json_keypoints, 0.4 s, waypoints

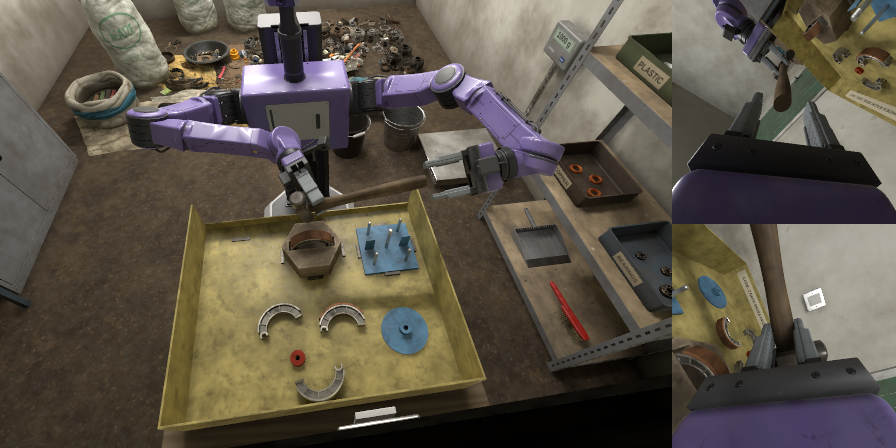R 584 30 215, 93 35 4, 4 -19 98, 29. L 585 270 259, 2 -98 -19, 85 11 -51, 58. Base. Camera 1005 16 756, -56 7 -83, 12 99 0
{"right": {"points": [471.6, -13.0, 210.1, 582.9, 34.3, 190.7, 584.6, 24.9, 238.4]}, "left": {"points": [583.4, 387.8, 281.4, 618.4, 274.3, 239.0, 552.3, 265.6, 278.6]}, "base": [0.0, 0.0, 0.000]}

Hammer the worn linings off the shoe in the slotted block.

{"right": {"points": [470.6, -13.0, 211.8, 582.4, 31.4, 206.4, 583.1, 27.6, 226.0]}, "left": {"points": [583.3, 331.6, 269.4, 618.8, 218.1, 227.3, 552.4, 209.4, 266.2]}, "base": [0.6, 0.0, 0.000]}
